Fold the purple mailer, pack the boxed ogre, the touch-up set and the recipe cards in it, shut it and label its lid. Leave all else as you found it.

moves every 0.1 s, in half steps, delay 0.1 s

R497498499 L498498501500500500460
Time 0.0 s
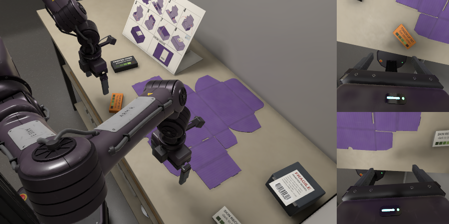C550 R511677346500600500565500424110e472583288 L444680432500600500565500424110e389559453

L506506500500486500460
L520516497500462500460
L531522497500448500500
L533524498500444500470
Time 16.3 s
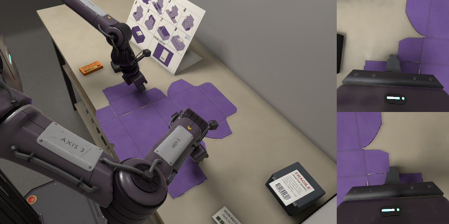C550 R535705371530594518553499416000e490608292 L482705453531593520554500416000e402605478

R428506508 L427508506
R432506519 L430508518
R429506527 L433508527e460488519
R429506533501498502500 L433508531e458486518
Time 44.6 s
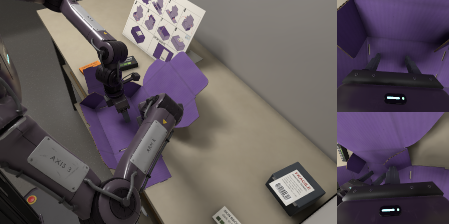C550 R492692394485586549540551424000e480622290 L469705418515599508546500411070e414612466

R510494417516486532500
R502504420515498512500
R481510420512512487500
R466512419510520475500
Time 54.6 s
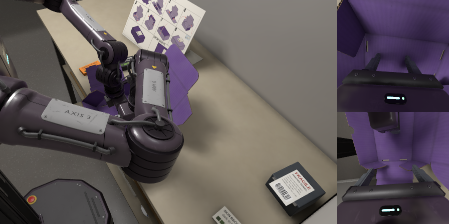C550 R481683381487599505588509546109e499594308 L470704418516598508547500412070e414612466

R495516498507500485470e498504488
R506514504507500489500
R510514505502500495463 L490506502498502501460
R508514504 L488468502495502498460e490482519
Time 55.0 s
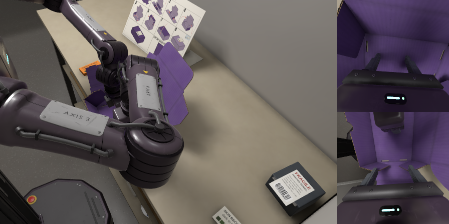C550 R483684382495599510588500547074e499594306 L470704418516598508546500411070e413612467

R501514504500500500476 L487424505492500495460e481464535
R496514501500500500500 L492396507490500491500e475456541
R496512500500500500485 L489396511491500493468
R496514500 L480414533491500493500
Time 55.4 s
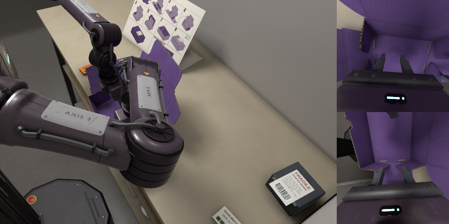C550 R483686382496599510588499547035e499595306 L468685419521598502546491412029e408604475

R497512499500500500487 L470436558488500492500
R497514499 L461458579488502492500
R496512501500500500491 L454474590490502491500
R496514500 L455482591490500491500
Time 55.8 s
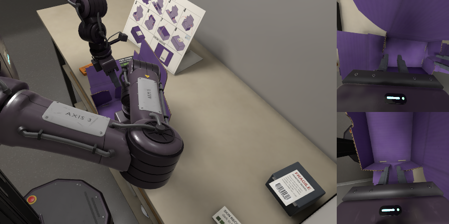C550 R483688382496599510589499546012e498596307 L460675435528596494544482412024e385597486

R496512500 L457482591490500491500
R497516497 L456482589491500493500
R497516497 L457482591491500493500
R497516497 L459486590490502491500
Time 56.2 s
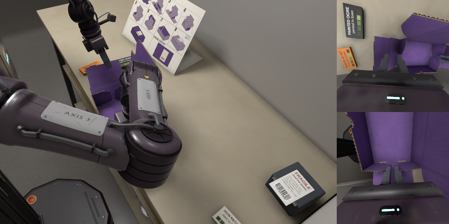C550 R483689382496599510589498546010e498596307 L451671455533593487543472414024e359589488

L462498587488500490500
L474532567479498484500
L487564541471496479500
L504570500475496479500
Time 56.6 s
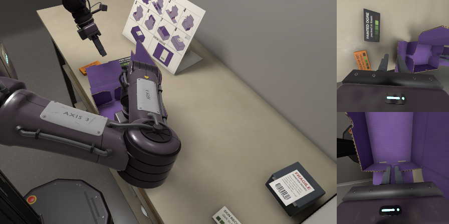C550 R483689382497599510589498546010e498597307 L445677470544585473539454420024e347586485

L520556467482498485530
L520528463481500488500
L513500472478500487540
L518482461476498488540e505498502
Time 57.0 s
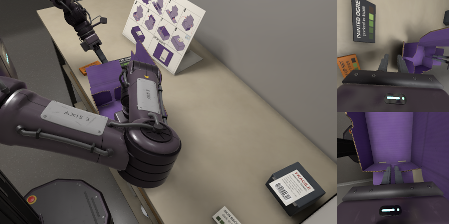C550 R483689382496599510589499546010e498596307 L448684465553575461534439429025e348589485

L527474441477498489540e514506503
L537474427477500489540e518518502
L534484425479500491536e522522502
L522492451487500494500
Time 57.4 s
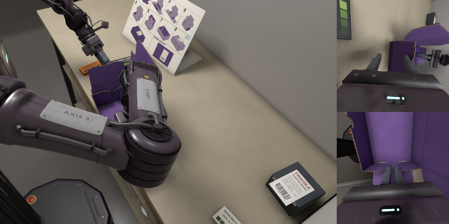C550 R483689382496599510589499546010e498596307 L455680451559563449529425441068e351592486

L508496482
L501498497499500498500
hold
hold
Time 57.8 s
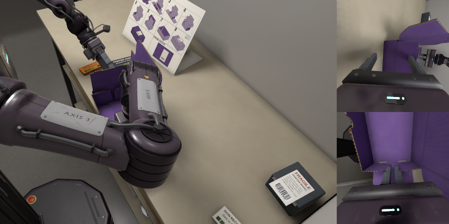C550 R483689382496599510589499546010e498597307 L456679449560561448528423442090e352592486

hold
R497516497 L513502472492500496500
L526504443487500494492
R496518495 L532506432490500495500
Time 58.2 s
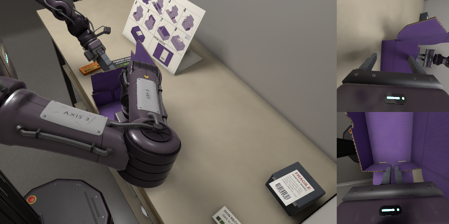C550 R483689383496599510589499546010e498597307 L458680443561557445526420446090e354595486

L532506437498500501486
L525510448521500509500
L518516461544500520496
L511524472554498525500e562508505
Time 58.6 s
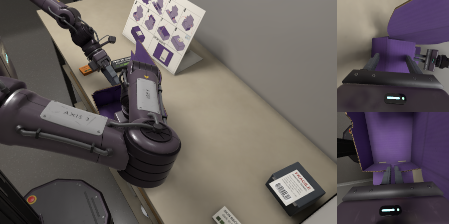C550 R483689383497599510589498546010e498597307 L464683432557568454531430436076e361599486

L508532482555496522500
R498518494 L505536490551496517500
L502538495544498516486
L499536498539498513500
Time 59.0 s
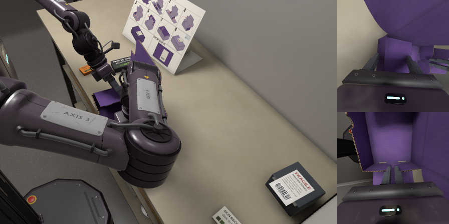C550 R483689383496599510589498546010e498597307 L465690430548587484540462417078e376604485

L497536503536498510473
L494534507533498509500
L494528507529498509477
L495524504524500508500
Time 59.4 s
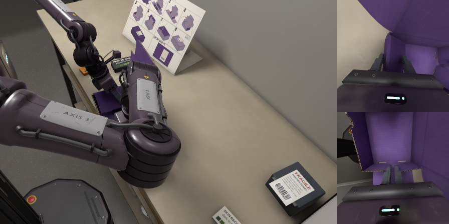C550 R483689383497599510589498546009e498597307 L464696432542590508544487411040e386608482

L497520499519500506490
L495518504514500503490
L496512501510502503490
R496518495 L494508507505500502490e506498500
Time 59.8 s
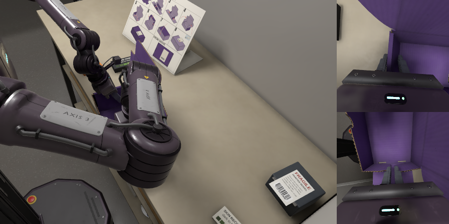C550 R483689383497599510589498546009e498597307 L463698434540590520544501410024e390611479

L494504507498500501490e496490506
L494502507498500501490
L496500506501500502490
L495498504503500503491
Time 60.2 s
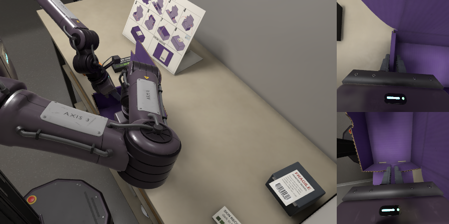C550 R483689382497599510589498546010e498597307 L463698435540590518544499410015e389610481

L498496501503500503492
L499498496500500500495
L500498496500500500495
hold
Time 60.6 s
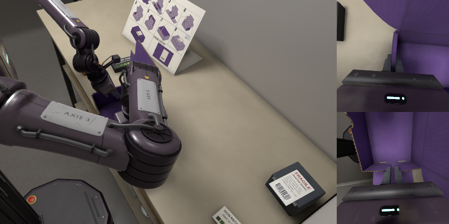C550 R483689382496599510589498546010e498597307 L462698435539590520544501410009e389610480

hold
L500500496498500501507
hold
hold
L500504496
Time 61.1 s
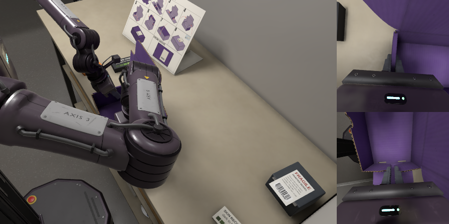C550 R483689382497599510589498546010e498597307 L462698435539590520544501410009e389610480

L500508496
L500512496
L500516496500500500507
L500520496
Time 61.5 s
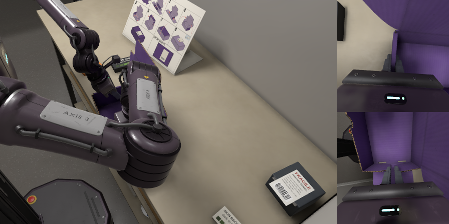C550 R483689382497599510589498546010e498597307 L462698435539590520544501410009e389610480

L499522496
L499524496
L499526496
L499526496498500501507
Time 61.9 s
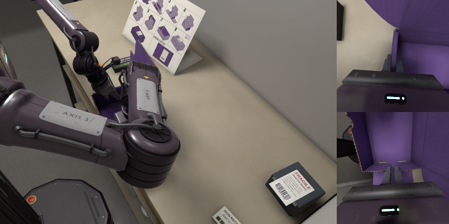C550 R483689382497599510589498546009e498597307 L462700436540590520544501410009e389611480

L499524496
L499524496
L500522496
hold
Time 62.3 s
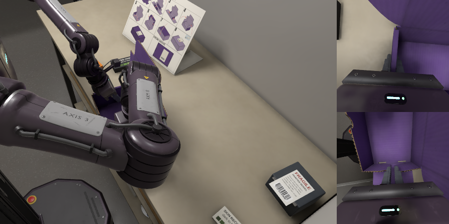C550 R483689382497599510589498546009e498597307 L462702435539590520544500410010e389611480

L500518496
hold
R496518495499500503516
R498496494
R497460493499498503500
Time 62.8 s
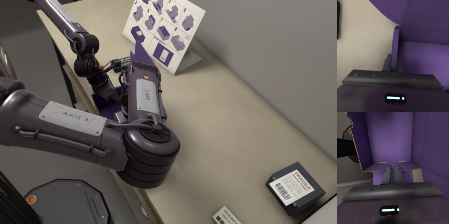C550 R483689382497599510589498546009e498597307 L462702435539590520544500410009e389611479

R500434494504516505500
R504426492508546510500
R511446479511564513500e490480438
R524470461512568515500e479484416
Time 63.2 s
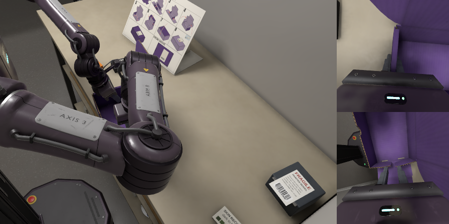C550 R484676381494599515597502526025e498591297 L462703435539590519544500410009e389612480

R533490445512568515500
R536500437512568515500
R540502436514568514500
R540502436514568514500
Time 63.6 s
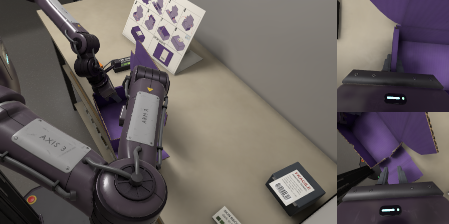C550 R491673369495596527596512475025e488590276 L462703435539590519544500410009e389612480

R540502436512570515500
R538502437511568513500
R537506439511568513500
R536510442512568515500
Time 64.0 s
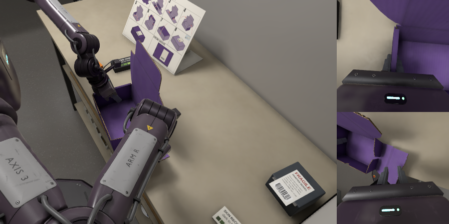C550 R499674354502593537568526432025e476585260 L462703435538590519544500410009e389612480

R530530455520552514500
R523562470531530514500
R508570499532512512500
R489558534526504507530
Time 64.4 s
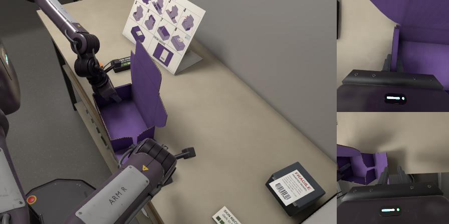C550 R505683346506586551538545419025e470584256 L462703435538590519544500410009e389612480

R478524549524502506500
R477482543524500508540
R476460545525500510540
R470462558523500511540
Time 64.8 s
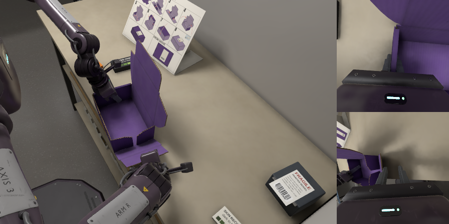C550 R502685355502575566534562429045e471586257 L462703435538590519544500410009e389612480

R464472571523500511538
R462482576523498511500e523518521
R461490572521498511500
R467498566519500510492
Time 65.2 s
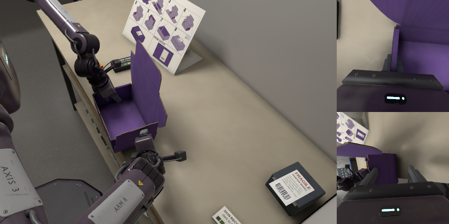C550 R494680370496562578529576441090e475590261 L462703435538590519544500410009e389611480

R467506561514500508500
R469508561508500504486
R471510554489500493500
R477514541463500482493
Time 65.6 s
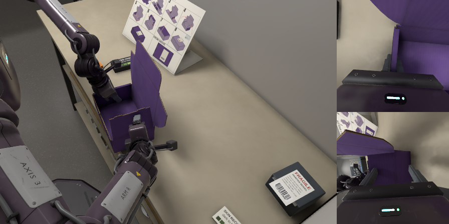C550 R488681384494556583525581447078e480597268 L462703435538590519544500410009e389611480

R483520530450500474500
R490530519448502470500e545518571
R495536510452504469500
R498538505459504470486
